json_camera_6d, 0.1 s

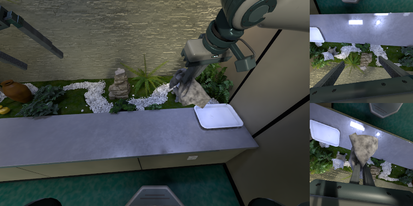R 125 -89 424, -11 32 94, -96 20 -18, 10. L -396 -150 387, 12 27 96, -96 28 4, 128. Base. Head 0 47. Camera 1507, 0 -68 -73
{"right": {"position": [0.125, -0.089, 0.424], "rotation": [0.247, 0.926, -0.284, -0.962, 0.200, -0.183], "gripper": 0.010}, "left": {"position": [-0.396, -0.150, 0.387], "rotation": [0.258, 0.920, -0.294, -0.959, 0.282, 0.040], "gripper": 0.128}, "base": [0.000, 0.000, 0.000], "head": [0.000, 0.820]}

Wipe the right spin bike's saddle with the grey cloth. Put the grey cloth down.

{"right": {"position": [0.124, -0.089, 0.424], "rotation": [0.253, 0.925, -0.283, -0.961, 0.205, -0.188], "gripper": 0.006}, "left": {"position": [-0.397, -0.151, 0.387], "rotation": [0.258, 0.920, -0.293, -0.959, 0.282, 0.040], "gripper": 0.128}, "base": [0.000, 0.000, 0.000], "head": [-0.001, 0.820]}
